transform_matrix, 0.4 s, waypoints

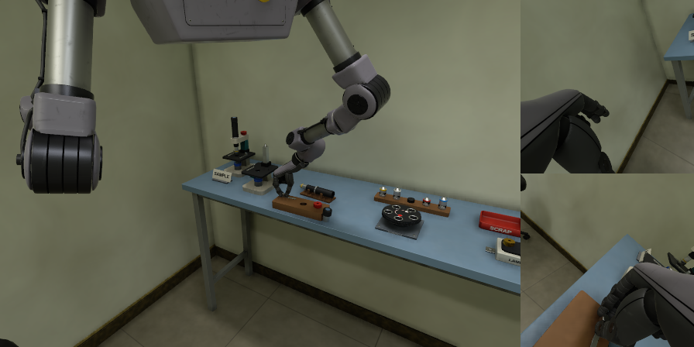R 227 -340 44, 1 0 -100, 90 45 0, 7, tips 15 36 125, 21 56 126, 5 59 126, -11 40 66, -27 38 60. L 331 301 256, 1 -1 -100, -99 14 -1, 96, tips 15 12 123, 26 -105 124, 5 -106 125, -16 -106 122, -40 -102 103. Base. Camera -614 328 561, 77 -52 -37, -57 -82 -4
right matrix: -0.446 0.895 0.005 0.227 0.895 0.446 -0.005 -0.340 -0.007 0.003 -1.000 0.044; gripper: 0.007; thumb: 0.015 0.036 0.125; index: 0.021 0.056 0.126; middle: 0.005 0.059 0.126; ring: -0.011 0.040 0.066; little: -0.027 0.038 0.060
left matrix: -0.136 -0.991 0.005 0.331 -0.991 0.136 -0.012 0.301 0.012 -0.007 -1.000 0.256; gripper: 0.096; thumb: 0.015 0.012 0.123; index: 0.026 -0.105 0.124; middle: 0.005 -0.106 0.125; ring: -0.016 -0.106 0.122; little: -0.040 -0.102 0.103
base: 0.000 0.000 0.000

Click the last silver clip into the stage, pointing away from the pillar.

right matrix: -0.446 0.895 0.005 0.226 0.895 0.446 -0.005 -0.341 -0.007 0.002 -1.000 0.044; gripper: 0.000; thumb: 0.015 0.043 0.123; index: 0.021 0.053 0.125; middle: 0.005 0.057 0.125; ring: -0.011 0.040 0.065; little: -0.027 0.038 0.059
left matrix: -0.136 -0.991 0.005 0.331 -0.991 0.136 -0.013 0.301 0.012 -0.006 -1.000 0.256
